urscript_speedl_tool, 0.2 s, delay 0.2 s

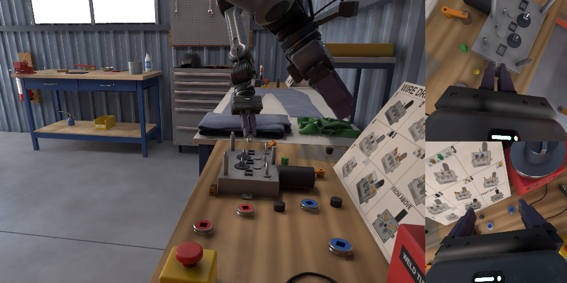R 234 102 522, 56 79 -26, -41 -1 -91, 94. L 119 268 904, 8 81 -58, -99 0 -14, 13. Base. Camera 359, 0 31 95, 100 0 0

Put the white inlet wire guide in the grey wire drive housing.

speedl(in_tool([0.000, 0.000, 0.000, 0.00, 0.00, 0.00]), a=5) # right
rq_move(0) # right
speedl(in_tool([0.043, -0.004, 0.087, -0.24, 0.01, 0.31]), a=5) # left
rq_move(255) # left
set_base([0.000, 0.000, 0.00])
